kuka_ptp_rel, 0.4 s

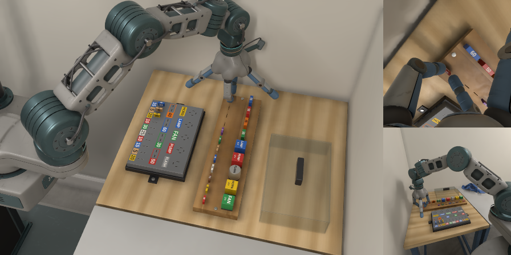R joints 3 -56 48 66 7 63 137, 553 378 846, 7 0 -100, -1 -100 0, 14, tips 0 -17 157, 124 0 138, 0 16 157, -124 0 138. Torso joints 534. Base. Camera 675 -619 1833, -15 64 -75, 97 24 1

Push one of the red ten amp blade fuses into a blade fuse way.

PTP_REL {A1 -0.12, A2 0.11, A3 0.09, A4 -0.11, A5 0.01, A6 0.02, A7 -0.01}
GRIP(3.3)
SET_thumb({thumb_x 0.0, thumb_y 5.4, thumb_z 0.0})
SET_middle({middle_x 0.0, middle_y -5.1, middle_z 0.0})
